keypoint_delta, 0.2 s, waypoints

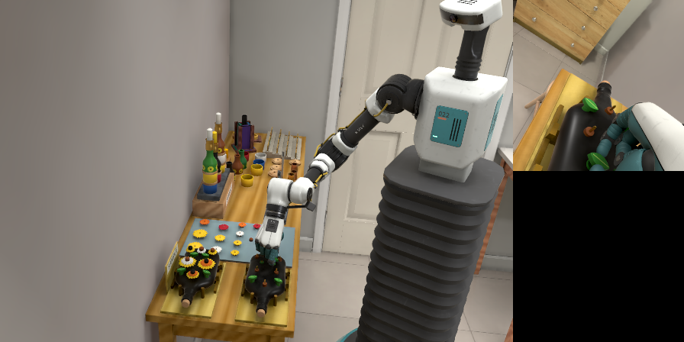R 84 905 1194, 0 100 0, -28 0 -96, 3, tips 17 34 106, 18 58 107, 7 45 63, -10 43 56, -22 42 51. Base. Camera 977, 2 45 89, 100 -4 0

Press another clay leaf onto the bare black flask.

R500506500498500496500500504t501504498i501495498m500499501r500500500l501499500 B499500500
